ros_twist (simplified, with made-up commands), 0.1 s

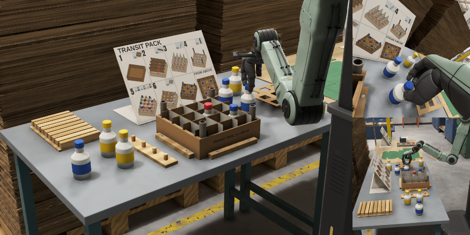R 604 -206 121, 12 -7 -99, 87 -47 14, 29, tips 20 31 148, 31 79 150, 8 79 150, -13 49 79. Base. Camera -815 994 780, 78 -48 -39, -53 -85 -2

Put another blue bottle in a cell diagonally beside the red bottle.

twist: {linear: {x: -0.009, y: 0.002, z: -0.011}, angular: {x: 0.00, y: 0.00, z: 0.00}}
gripper: {position: 0.022}
thumb: {thumb_x: 0.000, thumb_y: 0.010, thumb_z: 0.000}
index: {index_x: 0.000, index_y: -0.028, index_z: 0.000}
middle: {middle_x: 0.000, middle_y: -0.028, middle_z: 0.000}
ring: {ring_x: 0.000, ring_y: 0.000, ring_z: 0.000}
cmd_vel: {linear: {x: 0.000, y: 0.000}, angular: {z: 0.00}}
